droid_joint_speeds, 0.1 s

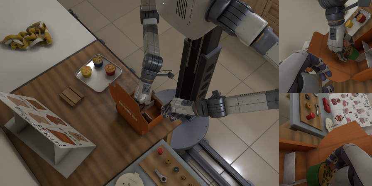R joints -7 5 -51 107 -25 -57 -2, 365 57 888, 34 -20 -92, 64 76 7, 34, tips 15 13 124, 15 81 125, 6 44 67, -10 41 59, -21 41 54. L joints -37 74 -9 130 88 -10 -69, 339 222 1001, 43 -17 -89, -27 91 -31, 16, tips 15 -31 124, 24 -62 125, 6 -62 125, -10 -40 66, -21 -39 60. Torso joints 876. Base. Camera 830 613 2164, -34 -41 -85, -76 65 0

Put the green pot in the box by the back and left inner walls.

[0.02, -0.20, -0.03, -0.16, -0.14, -0.03, 0.07, 0.80, 0.000, 0.000, 0.000, 0.000, 0.000, 0.000, 0.000, 0.000, 0.000, 0.000, 0.000, 0.000, 0.000, 0.000, 0.000, 0.03, -0.03, -0.02, 0.01, -0.16, -0.03, 0.15, 0.83, 0.000, 0.000, 0.000, 0.000, 0.000, 0.000, 0.000, 0.000, 0.000, 0.000, 0.000, 0.000, 0.000, 0.000, 0.000, 0.000, 0.000, 0.000, 0.00]
